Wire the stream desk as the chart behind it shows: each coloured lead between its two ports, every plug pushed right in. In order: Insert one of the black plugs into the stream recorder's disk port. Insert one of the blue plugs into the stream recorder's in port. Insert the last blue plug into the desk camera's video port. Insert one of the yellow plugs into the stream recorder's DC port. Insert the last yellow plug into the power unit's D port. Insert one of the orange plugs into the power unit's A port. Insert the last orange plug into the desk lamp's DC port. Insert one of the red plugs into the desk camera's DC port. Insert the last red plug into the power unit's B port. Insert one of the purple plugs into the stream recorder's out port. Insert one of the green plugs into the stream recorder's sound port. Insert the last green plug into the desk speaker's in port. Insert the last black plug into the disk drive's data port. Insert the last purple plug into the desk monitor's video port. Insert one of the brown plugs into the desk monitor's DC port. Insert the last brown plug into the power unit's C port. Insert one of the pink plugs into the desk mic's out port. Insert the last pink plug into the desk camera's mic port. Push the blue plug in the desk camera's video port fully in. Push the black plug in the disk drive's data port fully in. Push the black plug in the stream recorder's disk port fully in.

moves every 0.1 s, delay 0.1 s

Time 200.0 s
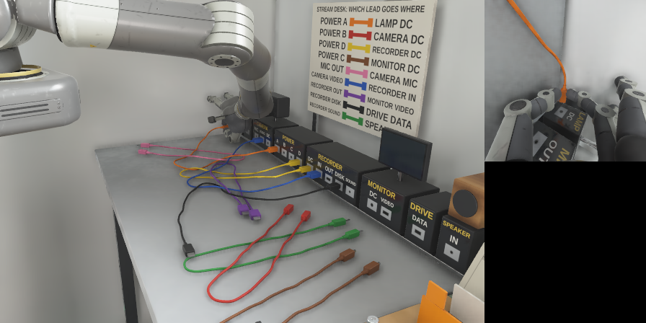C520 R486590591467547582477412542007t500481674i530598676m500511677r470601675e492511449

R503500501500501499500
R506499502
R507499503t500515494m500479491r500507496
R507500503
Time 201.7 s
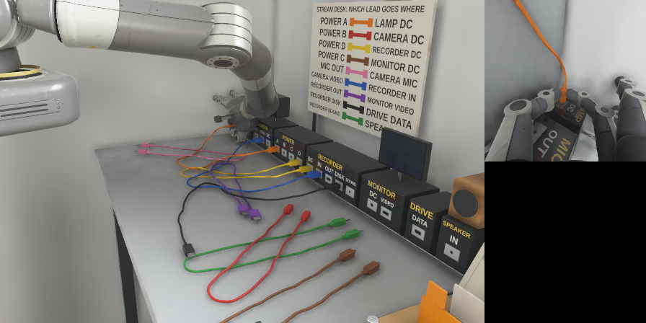C520 R492590593469547582476412541006t500481674i530598676m500511677r470607671e491511451

R510500504
R511500504t500519492m500470483
R512500505
R512500505
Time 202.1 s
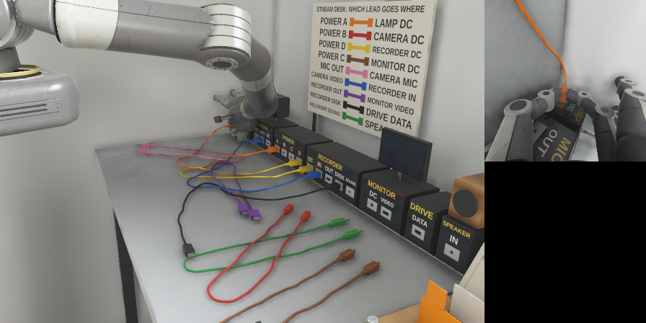C520 R492590593470547583476412541006t500481674i530598676m500511677r470607671e491512451

R512500505
hold
hold
R511500504500499501500
R511500504501500500500
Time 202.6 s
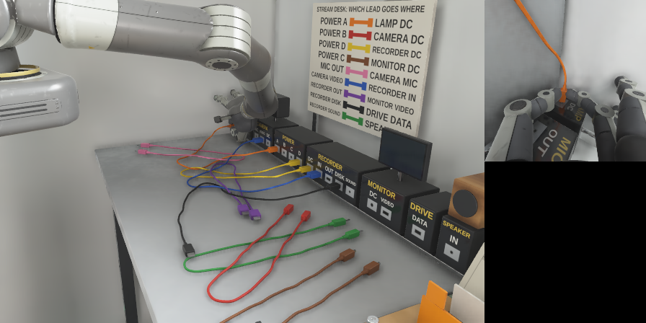C520 R492590593470547583476412541006t500481674i530598676m500511677r470607671e491512451

R510501503502500500500
R509501503503500501500
R509500503503500501500
R510500503
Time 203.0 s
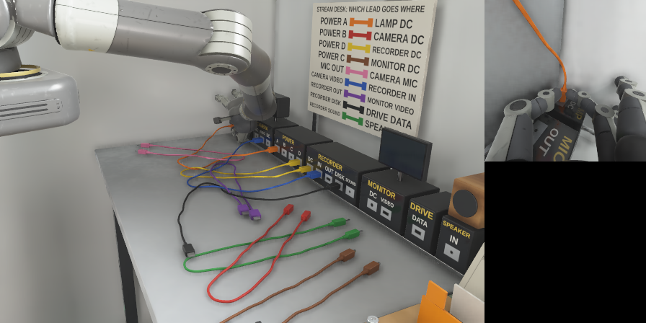C520 R493590594473545585477411539006t500481674i530598675m500511677r470607671e491515449

hold
hold
R506500502
R502500500t500515494m500477488
R502500500t500505498m500492497r500501500
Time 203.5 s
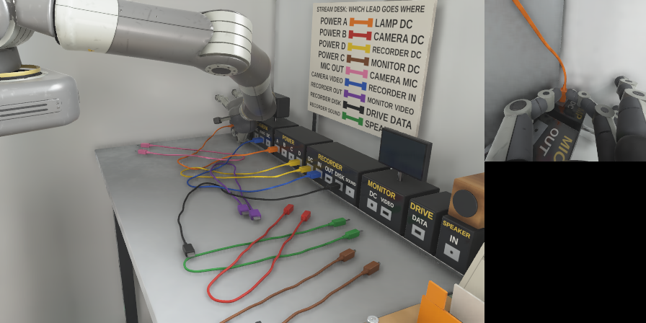C520 R493590594473545585477411540006t500481674i530598675m500511677r470607671e491514449

R502500500t500499500m500501500
Rt500498500m500502500
hold
Rr500499501
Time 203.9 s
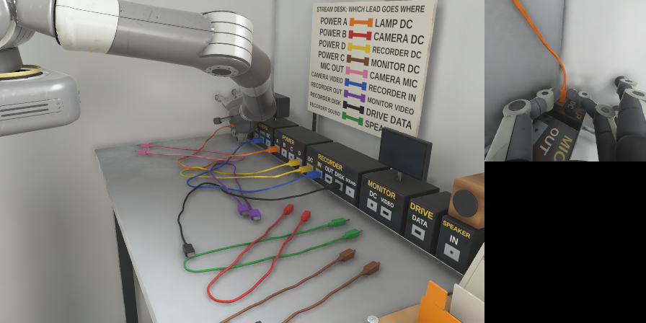C520 R493590593473544585477411539010t500479675i530598675m500512677r470607671e491515448

Rr500500501
R501500497r500499501
R500499494
R496496487
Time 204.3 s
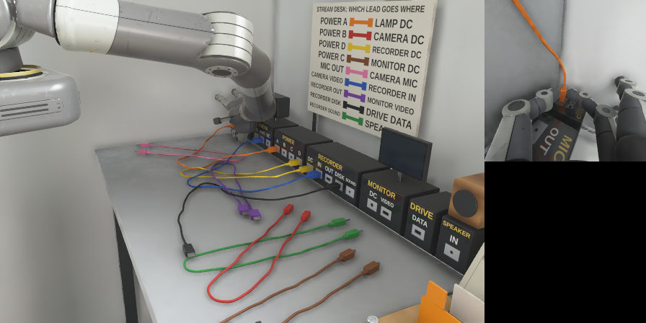C520 R493590593473544586477411539012t500478675i530598675m500513677r470607671e492515447

R492493480i500505497m500503500r500504498
R491492471499497499500t500501500i500514491m500505500r500508494
R492493464496495498500t500501501i500516490m500505501r500514489
R499496461493492497500i500516489m500504501r500512491
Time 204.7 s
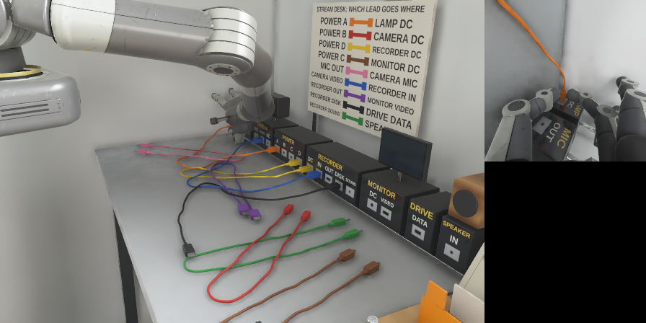C520 R490587582471545585475411539014t500479675i530606671m500516677r470609670e493509437

R508498458491489496500t500498501i500514489m500504501
R513497456490489495500i500511492
R514497455490489494500r500505496
R514498455490488494500i500504497r500505495
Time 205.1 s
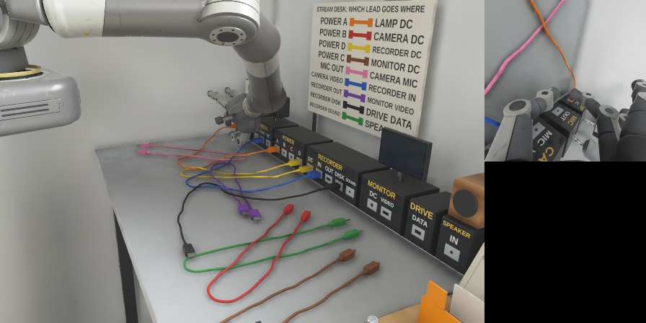C520 R493586564464557573463419545019t500478676i530622659m500520678r470619662e493493431

R514498454489488494500t500498500r500505495
R514497454489488493500
R513497454490488493500
R513498454490489493500
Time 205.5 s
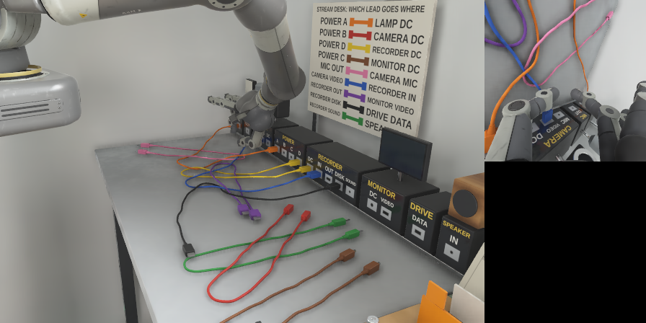C520 R498585545459569559449429548021t500477676i530625657m500521678r470620661e492483429

R514498454490489493500
R513498454491488492500
R513498454491488492500
R513498454491489491500
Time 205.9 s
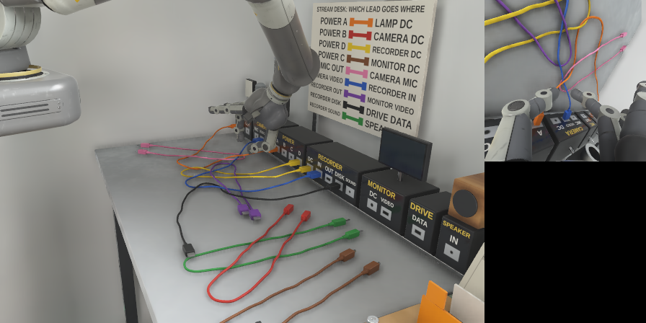C520 R505584522460582541431444546021t500476676i530625657m500521678r470620661e488469425

R513498454491489491500
R512498454492489491500
R512498454492489491500
R513497454492490490500
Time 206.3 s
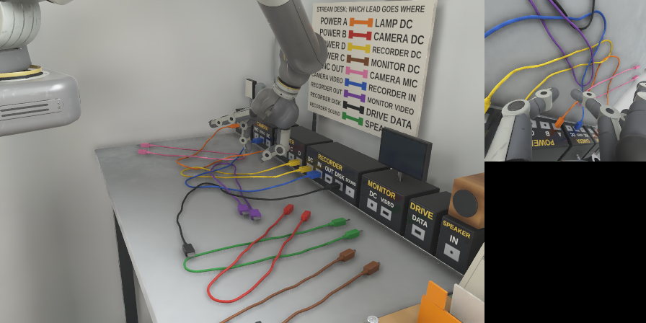C520 R510584501467591525417460539021t500476676i530625657m500521678r470620661e484459422

R512498454493490490500
R512498454494490490500
R512498454494490490500
R512498455494490490500
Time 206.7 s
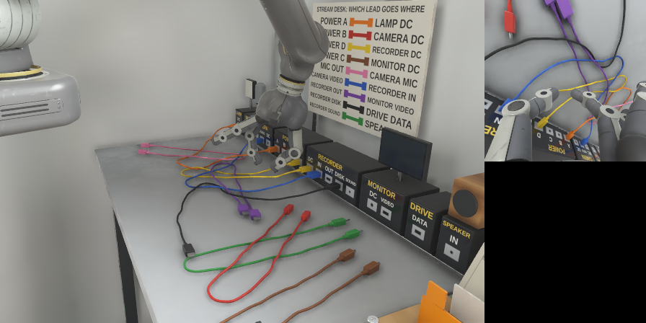C520 R515583483477596513408474530021t500476676i530625657m500521678r470620661e480452419

R511498457494490490500
R511499457495491490500
R510500459496492490500
R507503470497494493500
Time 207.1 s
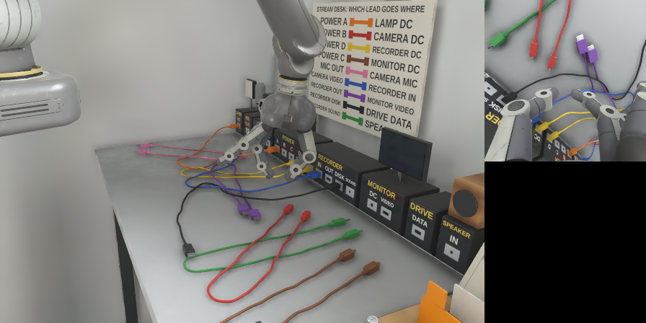C520 R521583463492600503402491517021t500476676i530625657m500521678r470620661e474444414

R504505484498497496500
R502504494
hold
R500500500500500500500
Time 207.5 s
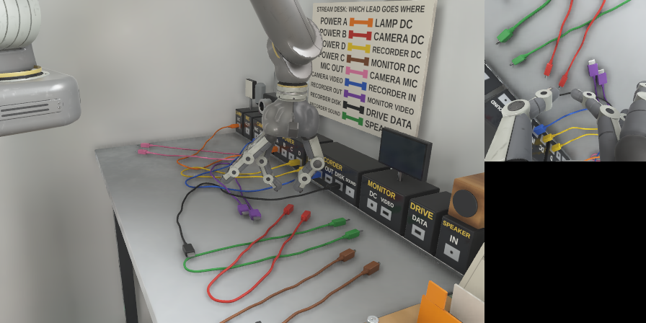C520 R523584454499600500401499511021t500476676i530625657m500521678r470620661e472442412

R500500500
R500501500
R499505498500503500500
R499510496500506500500
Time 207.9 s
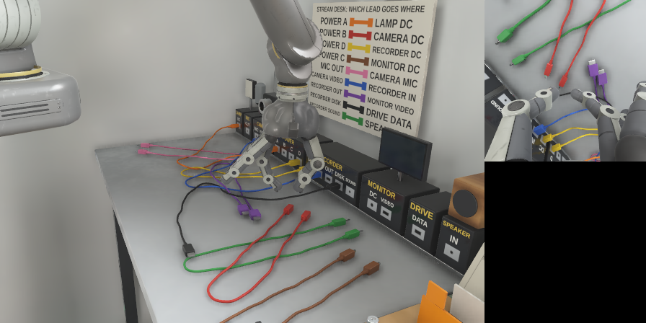C520 R523584454499600501401499511021t500476676i530625657m500521678r470620661e472442412

R500516494500509501500
R500519493500510501500
R499519495500507500500
R500516498500504499500
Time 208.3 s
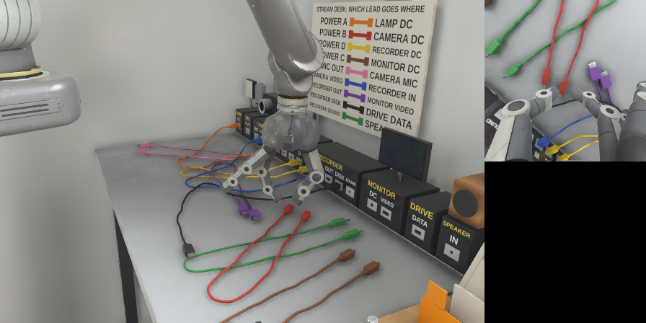C520 R523591451498600501403498523021t500476676i530625657m500521678r470620661e474446412

R500511500
R500506500
hold
R499503500
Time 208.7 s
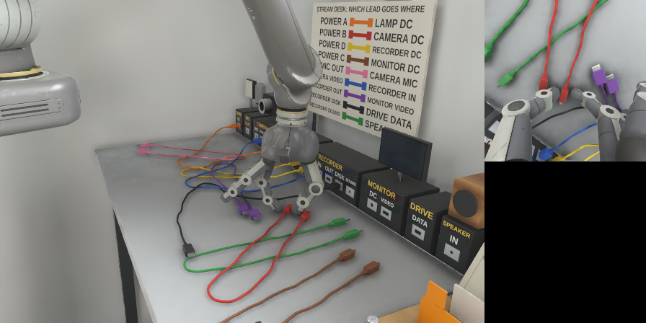C520 R523596451499600501404499527020t500477675i530625657m500521678r470620661e476448413

Rt500503501m500495500
hold
Rt500504501m500495500
Rt500504500m500495500
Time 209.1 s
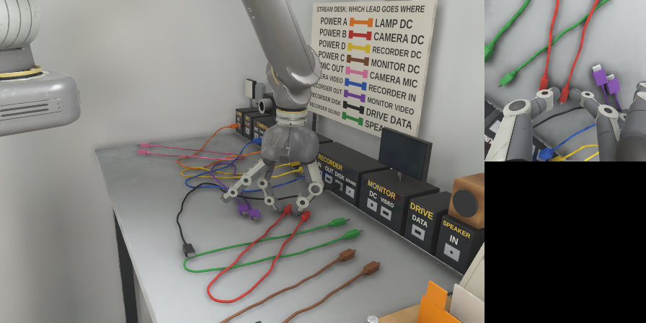C520 R524596451500600501404499527014t500479676i530625657m500516678r470620661e476448413

Rt500505500m500495500
Rt500505500m500495500
Rt500503499m500495498r500505496
R498504501500500502500t500509496i500496503m500485493r500502498
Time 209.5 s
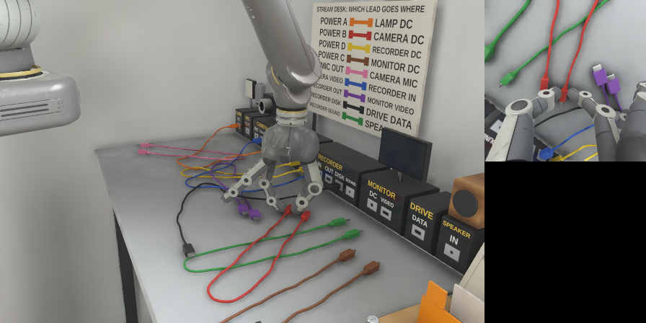C520 R524595451500600500404500527011t500480676i530625657m500514679r470620661e476448413

Rt500515493i500493506m500477488r500498502
Rt500517492i500493506m500476487r500493506
Rt500517493i500492506m500476488r500492506
Ri500492506r500492506
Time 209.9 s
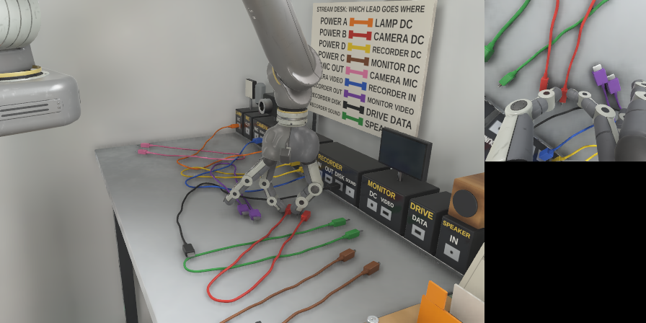C520 R524596451499600500404499527007t500482675i530618662m500512677r470616664e476449414

R498502500t500516494i500492506
R498500500i500492505r500498501
R498496500i500492505
R499491500i500493505
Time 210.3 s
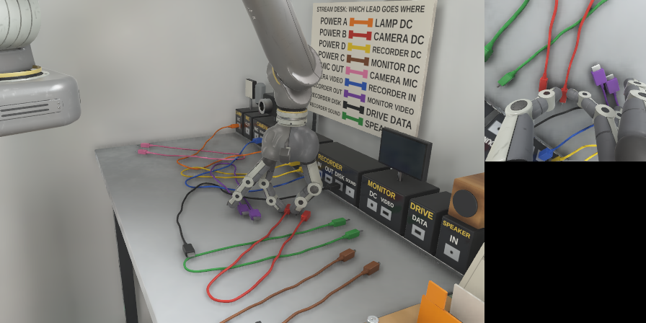C520 R523595451498600500404498527007t500482675i530608669m500512677r470608671e476448413

R500484500i500492504r500502499
R499479500i500495503
R493476503500501500500i500500499e488485497
R484475509500503500500i500498501
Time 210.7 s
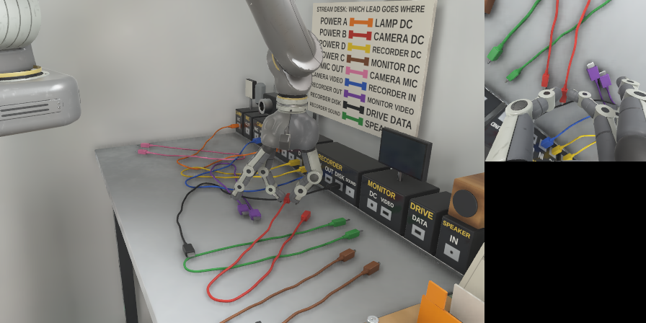C520 R522586451499600501404498528007t500482675i530601674m500512677r470606672e472442412

R475477513500505500500
R469480517500506500500
R465483519501507500500
R463483521501508500500
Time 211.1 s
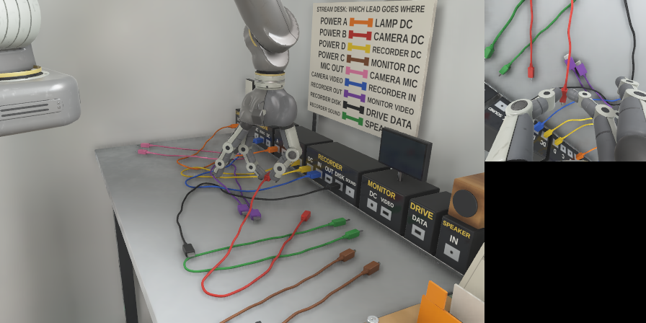C520 R509577459500600501407499536007t500482675i530599675m500512677r470607671e463431416

R465482526500509499500
R468484534500509499500
R473487541501509500500
R480490547501509500500
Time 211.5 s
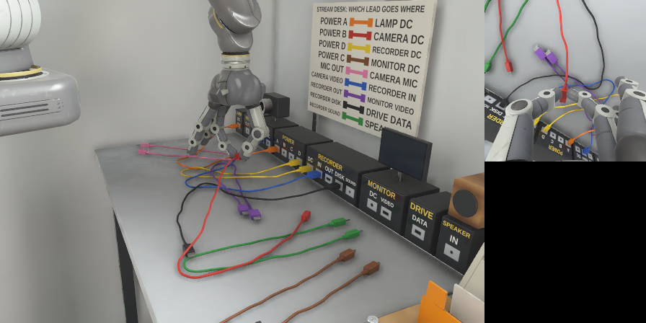C520 R496571471502600501412501548007t500482675i530598675m500512677r470607671e455424424

R489493551500509500500
R496497555500509500500
R500500556501508500500
R503502555501508499500
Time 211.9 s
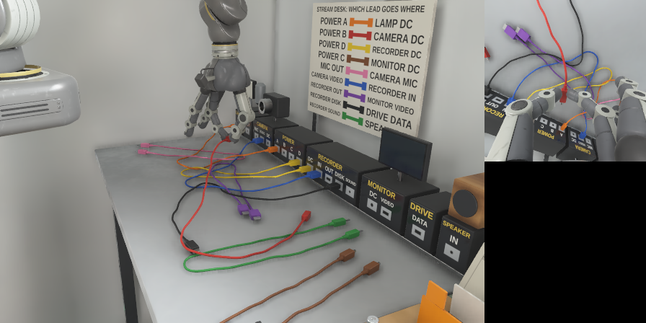C520 R492568497503600502421501561007t500482675i530598675m500512677r470607671e456424441

R505504553500508498500
R506507554499508498500e511518537
R509513551499509497500e511522540
R513519546498510495500e509525544
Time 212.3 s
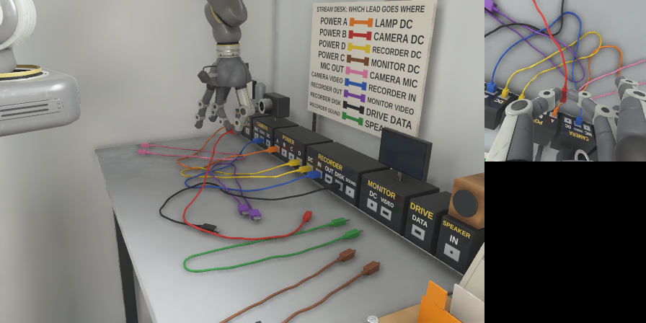C520 R494571518505600500429503570007t500482675i530598675m500512677r470607671e460430454

R514521542497510495500e506527544
R513521538497509495500e504528541
R513520533497507495500e503528536
R515519527498506496500
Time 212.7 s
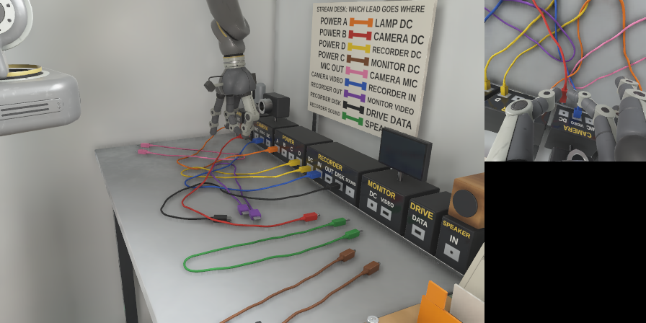C520 R500580537511599494440512579007t500482675i530598675m500512677r470607671e463442473

R516518519499504498500
R516516512
R513512506500500499500
R508507503
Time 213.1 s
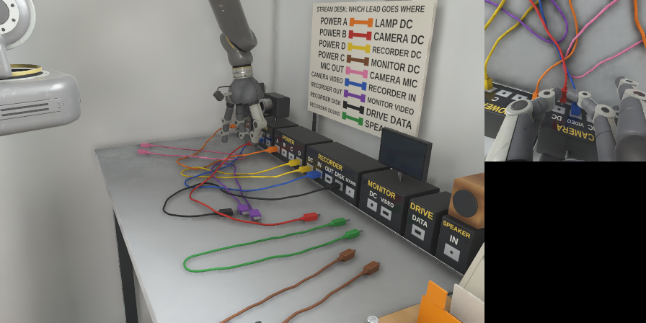C520 R507589545512599490445515582007t500482675i530598675m500512677r470607671e466455484

R504503501
hold
hold
hold
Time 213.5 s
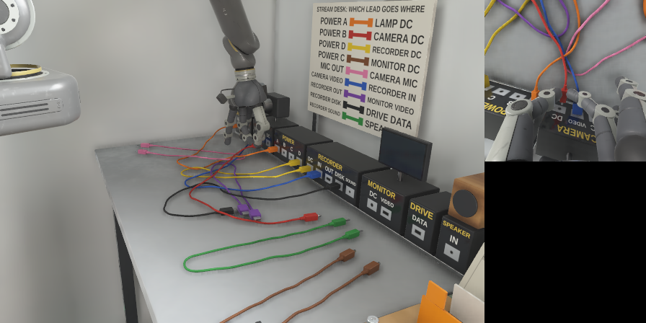C520 R508589545513599491445515582007t500482675i530598675m500512677r470607671e467456484

R502500501500502499500
R504501502500504498500
R506501502500505499500
R506500502500504499500
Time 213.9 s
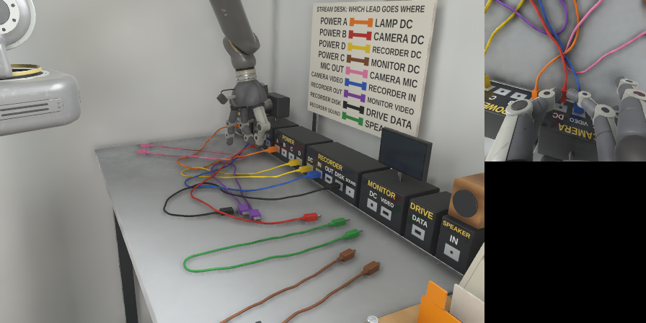C520 R510589546514599490449516585007t500482675i530598675m500512677r470607671e467457485

R506500502
R505500502
R506500503
R507500503
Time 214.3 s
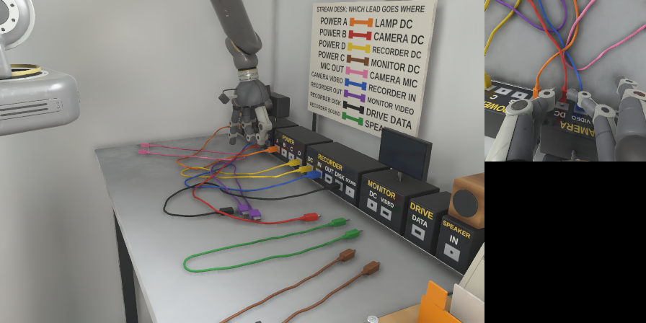C520 R511589546514598489450516585007t500482675i530598675m500512677r470607671e467458486

R507500503
R507500503501501499500
hold
hold
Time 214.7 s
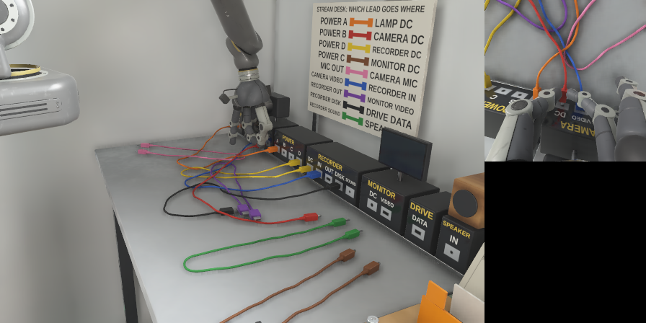C520 R511589546514599490450516585007t500482675i530598675m500512677r470607671e467458485

R503500502
R501500501
R498500500
R496500499
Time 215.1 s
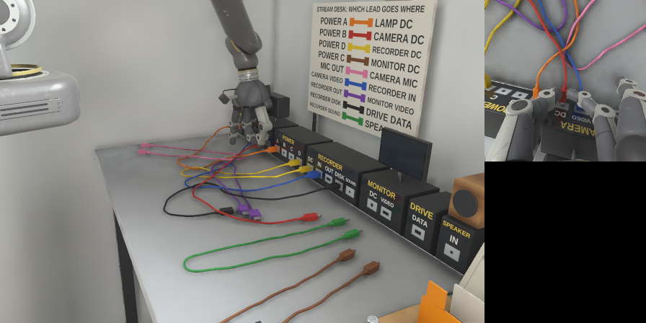C520 R511589545514598490451516586007t500482675i530598675m500512677r470607671e467457485

R496501499
hold
hold
hold
R501498500499501501500
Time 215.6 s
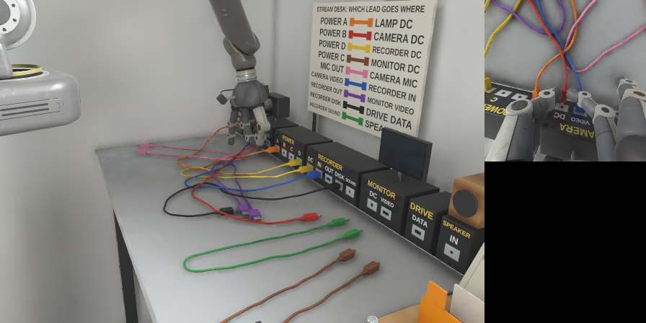C520 R510590545515598490451516586007t500482675i530598675m500512677r470607671e466457485

R503496501
R504497502500501500500
R505499502
R505500502
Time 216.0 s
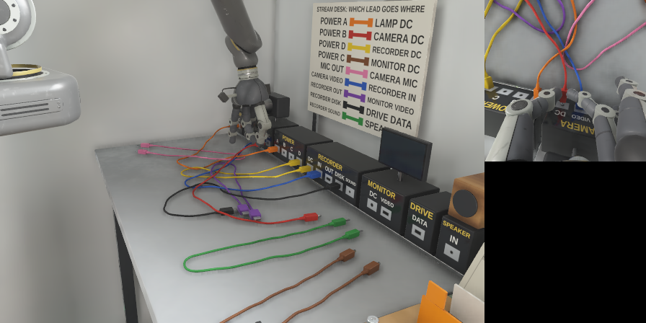C520 R511588546514598489452516586007t500482675i530598675m500512677r470607671e466457486

R505500502
hold
hold
R501501501
